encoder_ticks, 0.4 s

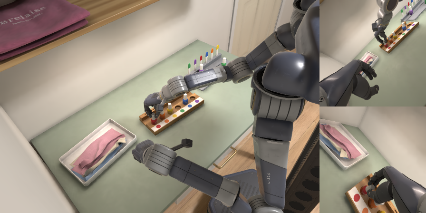R joints -15 42 -46 62 -3 -70 55, 557 99 81, 5 -1 -100, 100 8 5, 8, tips 15 34 124, 24 57 126, 6 57 125, -10 43 56, -22 42 51. L joints 106 40 -82 108 69 -76 -39, 393 349 158, 8 -4 -100, -86 50 -9, 21, tips 15 -28 124, 23 -65 125, 6 -65 125, -10 -40 66, -21 -39 59. Torso joints 615. Base. Camera 64 702 895, 43 -57 -70, -84 -53 -8
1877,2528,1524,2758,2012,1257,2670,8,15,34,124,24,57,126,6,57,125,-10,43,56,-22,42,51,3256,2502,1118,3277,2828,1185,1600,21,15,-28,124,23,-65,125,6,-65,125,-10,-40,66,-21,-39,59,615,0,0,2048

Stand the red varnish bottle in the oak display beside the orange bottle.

1877,2527,1524,2759,2011,1257,2670,10,15,32,124,24,59,125,6,59,125,-10,43,55,-21,41,52,3256,2502,1118,3276,2828,1185,1600,22,15,-28,124,24,-66,125,6,-65,125,-10,-40,66,-21,-39,59,615,0,0,2048
